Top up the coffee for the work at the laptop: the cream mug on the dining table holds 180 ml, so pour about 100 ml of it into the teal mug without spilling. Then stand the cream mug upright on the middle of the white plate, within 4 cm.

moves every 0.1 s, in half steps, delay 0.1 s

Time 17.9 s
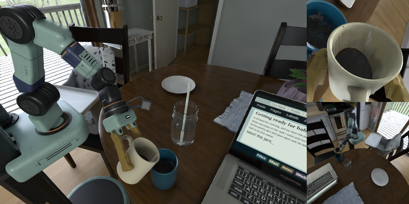C538 R487595307538571441461454420077e427518345

hold
hold
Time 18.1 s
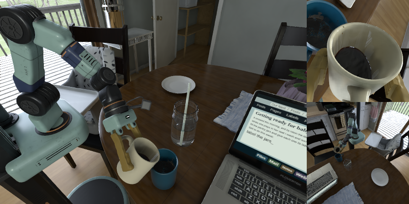C538 R487595307539571441460455420077e427518345

hold
hold
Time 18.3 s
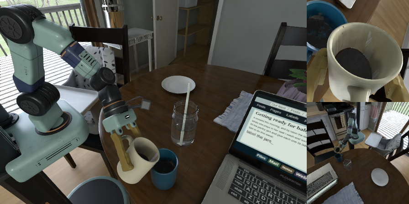C538 R487595307539571441460455420077e427518345

hold
hold
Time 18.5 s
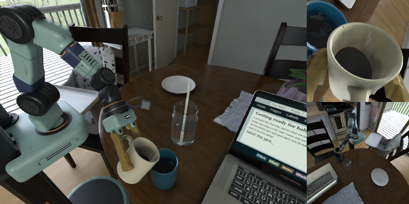C538 R487595307539571441460455420077e427518345

hold
hold
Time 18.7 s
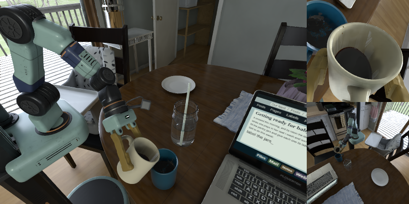C538 R487595307539571441460455420077e427518345

hold
hold
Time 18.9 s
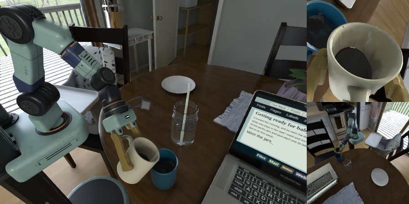C538 R487595307539571441460455420077e427518345

hold
hold
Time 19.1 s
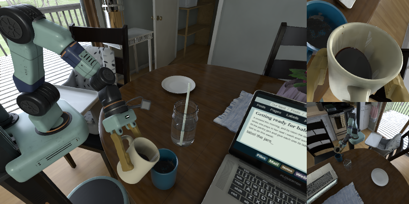C538 R487595307539571441460455420077e427518345

hold
hold
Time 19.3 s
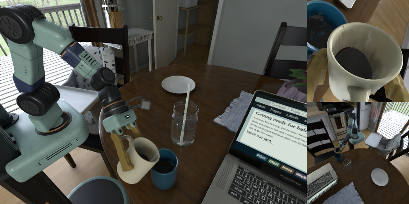C538 R487595307539571441460455420077e427518345

hold
hold
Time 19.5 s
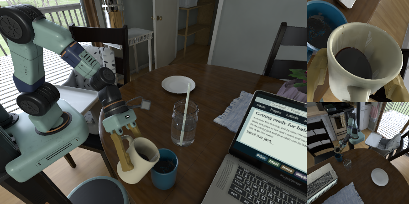C538 R487595307539571441460455420077e427518345

hold
hold
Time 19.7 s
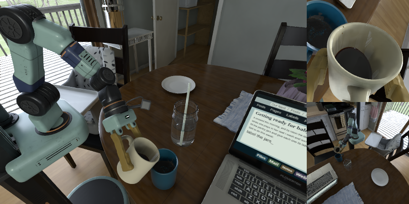C538 R487595307539571441460455420077e427518345

R499496502
R499486510500498494500
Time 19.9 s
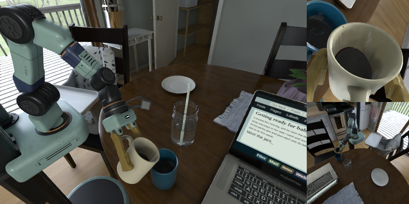C538 R487595307539571441460455420077e426518345

R500472523502496488500
R501458545505492480500
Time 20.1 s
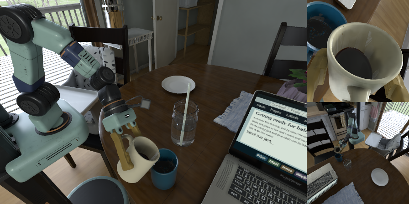C538 R487592310543569442459457419077e423517346

R502448565508490473500
R508456586513486471500
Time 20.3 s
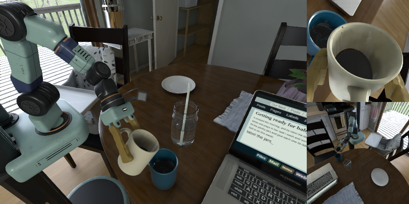C538 R487588314549567445459462417077e416516347

R516470599516482472500
R523486604517480476500
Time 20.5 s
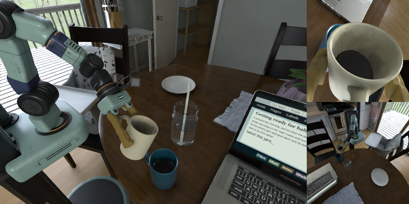C538 R488584324559564451460470413077e412516347

R526498607517480483500
R525506609515478486500
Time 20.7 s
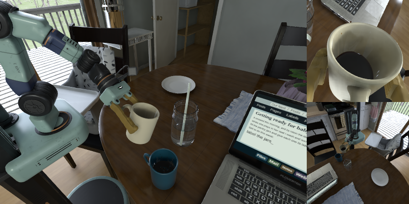C538 R490583335568561459464479409077e413516347

R525512609513478488500
R526516607512478489500
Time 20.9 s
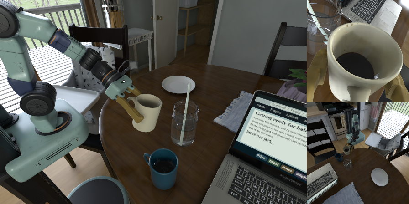C538 R493584347573560467470485406077e416516350

R526518607512476491500
R524520606510474491500
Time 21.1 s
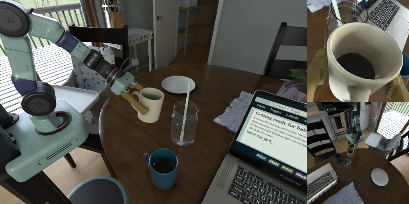C538 R496586358578558475477490403077e420517353

R524522604508474490500
R529524604505472491500
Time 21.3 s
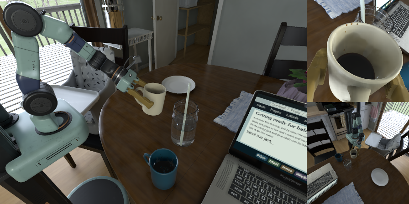C538 R498588369582556484485493401077e424519358

R531528602505470491500
R537530600507470492500
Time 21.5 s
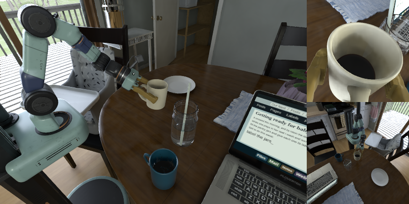C538 R502591380584553493495495400077e428522363

R542530598507468492500
R547528593505468493500
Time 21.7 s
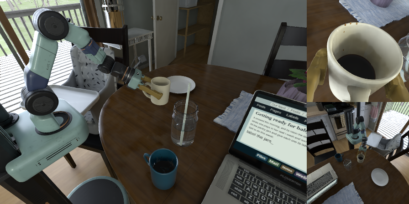C538 R507595394587550507509498400077e433526368

R553528589505468493500
R558528587505466493500
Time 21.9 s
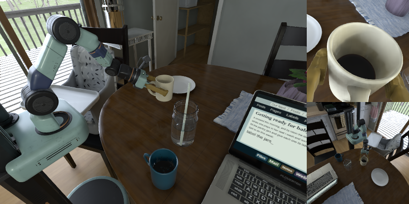C538 R512598401586548514517499401077e438531372

R558526587504466495500
R556522588504466495500
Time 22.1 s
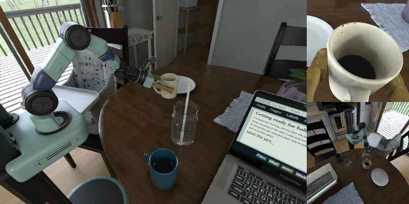C538 R520602413584546528532500405077e443537374

R551520590505466498500
R539518594503466499500
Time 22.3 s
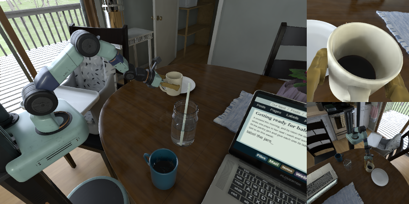C538 R524604420582544537540501409077e448544376

R529516597501466498500
R514514592500470500500
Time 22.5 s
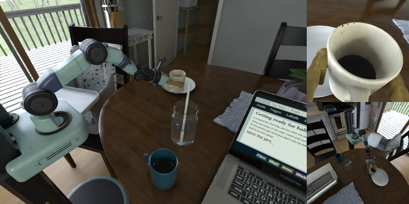C538 R528606431577544547552501414077e451553378

R503512580497478501500
R497508556498486499500
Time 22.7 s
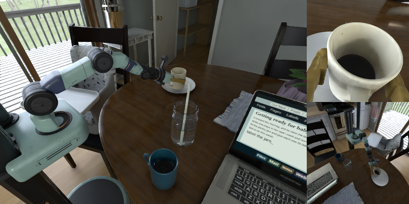C538 R529608440571545554560501420077e452561380

R494504534498492499500
R497498516
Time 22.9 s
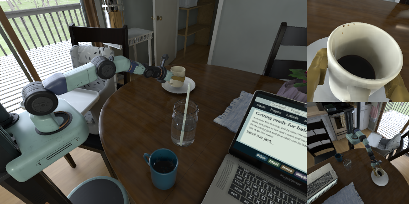C538 R529609446568546557564500423077e451565381

R498496506500498500500
hold
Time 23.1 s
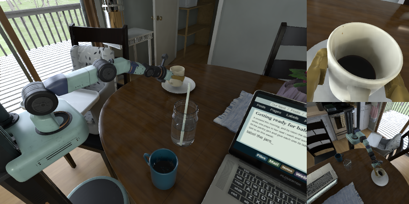C538 R529609447568546557564500424077e451566382

R498498499501500498500
hold
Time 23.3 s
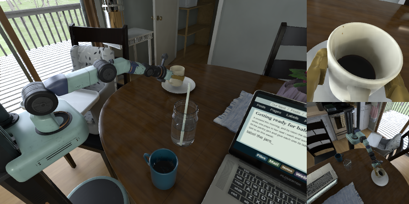C538 R529609447568546557565500424077e451566382

hold
hold
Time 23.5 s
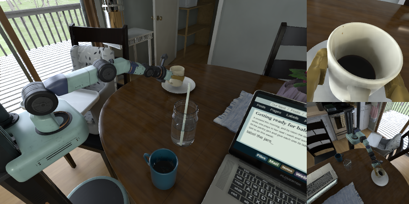C538 R529609447568545557564500424077e451566382

hold
hold
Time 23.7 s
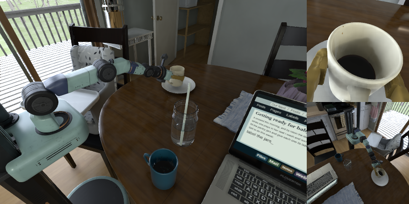C538 R529609447568545557564500424077e451566382

hold
hold
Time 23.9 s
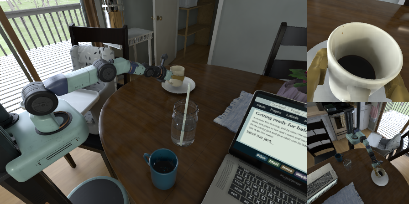C538 R529609447568545557564500424077e451566382

R502506501
R503516503503500499500
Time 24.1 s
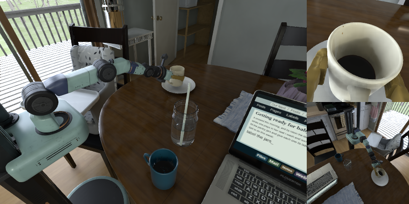C538 R529609447568545557564500424077e451567382

R505522504503500497500
R503522503
